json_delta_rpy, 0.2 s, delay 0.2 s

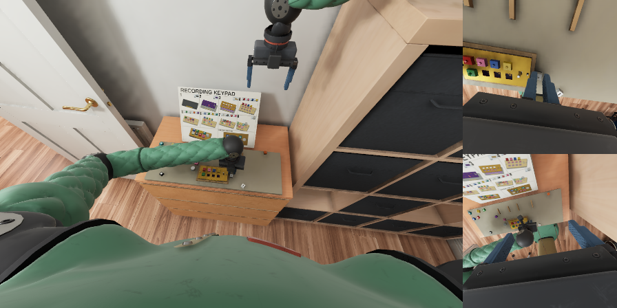R 637 -62 461, 0 0 -100, 0 -100 0, 110. L 514 42 58, 0 0 -100, -9 -100 0, 13. Camera 134 7 804, 54 5 -84, 10 -100 0

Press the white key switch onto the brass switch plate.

{"right": {"position": {"x": 0.0, "y": 0.3, "z": 0.0}}, "left": {"position": {"x": 0.0, "y": 0.2, "z": 0.0}}}
